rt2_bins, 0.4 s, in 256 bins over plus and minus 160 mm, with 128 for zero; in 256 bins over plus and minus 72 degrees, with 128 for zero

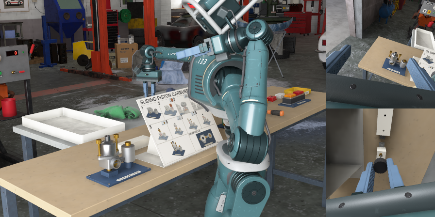R 305 -449 231, -1 0 -100, 89 -45 -1, 25. L 188 294 512, 84 -46 -29, -49 -87 -7, 110. Base. Camera 308 1535 659, -3 -97 -24, -100 4 -2

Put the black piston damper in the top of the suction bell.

0 172 185 146 129 128 162 212 128 128 128 128 128 128 0 128 128 128
